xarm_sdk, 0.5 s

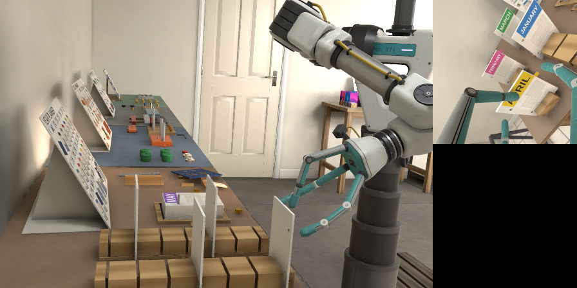R 653 -16 969, 63 -63 -46, -33 32 -89, 113, tips 0 23 184, 72 42 199, -72 41 200. Base. Camera 1401 330 1222, -82 -54 -19, -56 82 6
arm.set_servo_cartesian([653.2, -15.8, 969.0, -117.1, -0.2, -134.6])
arm.set_gripper_position(551)
arm.move_thumb(0.0, 23.4, 183.9)
arm.move_index(72.1, 41.5, 199.2)
arm.move_middle(-71.6, 41.3, 199.8)
base.move(0.0, 0.0, 0.0)

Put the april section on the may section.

arm.set_servo_cartesian([662.2, -25.0, 950.8, -117.2, -0.2, -134.5])
arm.set_gripper_position(550)
arm.move_thumb(0.0, 23.2, 184.0)
arm.move_index(72.1, 41.6, 199.1)
arm.move_middle(-71.7, 41.5, 199.8)
base.move(0.1, 0.1, 0.0)
